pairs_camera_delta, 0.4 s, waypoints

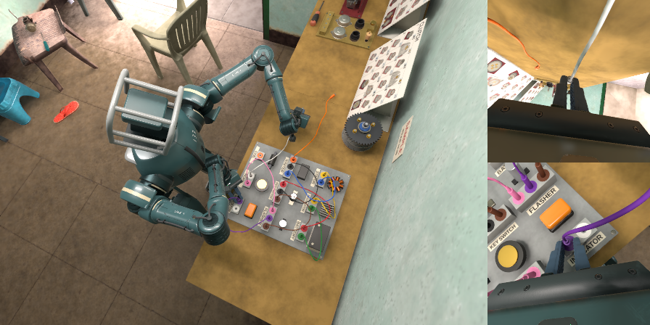R -26 155 1220, 42 72 55, -81 57 -14, 18. L 267 -238 1323, 40 -46 79, -90 -37 24, 8. Base. Camera 1231, -9 -36 -93

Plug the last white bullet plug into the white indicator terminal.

R: position x=-9 y=-15 z=-21 rotation rx=+0.4 ry=-2.0 rz=-2.6 | L: position x=-43 y=+6 z=-77 rotation rx=-5.3 ry=-4.9 rz=-7.5 grip=-8 | base forward=+0 left=+0 turn_left=+0.0
